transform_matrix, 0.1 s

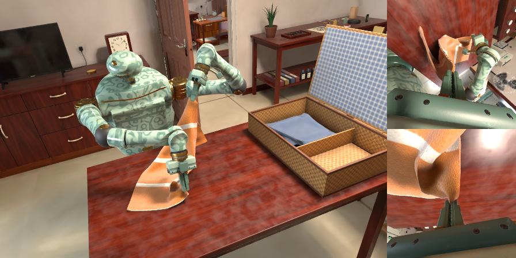R 653 61 842, 40 -8 -92, -2 100 -9, 4. L 397 223 1094, 27 -50 -82, 68 -50 53, 3. Base. Camera 1452 -129 1596, -82 26 -51, 36 93 -10
right matrix: -0.918 -0.020 0.396 0.653 -0.055 0.996 -0.076 0.061 -0.393 -0.092 -0.915 0.842; gripper: 0.004
left matrix: 0.677 0.685 0.271 0.397 0.706 -0.498 -0.504 0.223 -0.210 0.532 -0.820 1.094; gripper: 0.003
base: 0.000 0.000 0.000

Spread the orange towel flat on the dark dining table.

right matrix: -0.921 -0.005 0.390 0.652 -0.033 0.997 -0.066 0.059 -0.388 -0.073 -0.919 0.861; gripper: 0.002
left matrix: 0.678 0.683 0.270 0.397 0.705 -0.501 -0.503 0.223 -0.208 0.532 -0.821 1.094; gripper: 0.001
